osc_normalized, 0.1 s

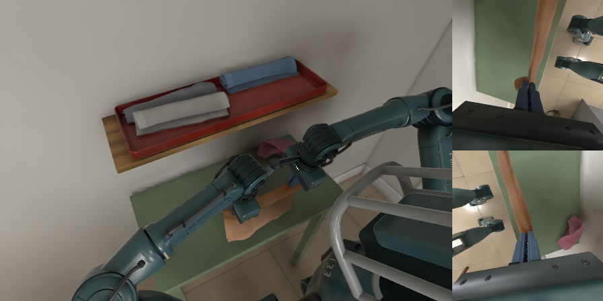R 356 -31 226, 21 0 -98, 98 0 21, 4. L 353 152 225, 21 0 -98, -98 0 -21, 3. Base. Camera 53 316 836, 60 -29 -75, -44 -90 -1

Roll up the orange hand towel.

[0.000, 0.000, 0.000, 0.000, 0.000, 0.000, 0.93, 0.000, 0.000, 0.000, 0.000, 0.000, 0.000, 0.94, 0.000, 0.000, 0.000]
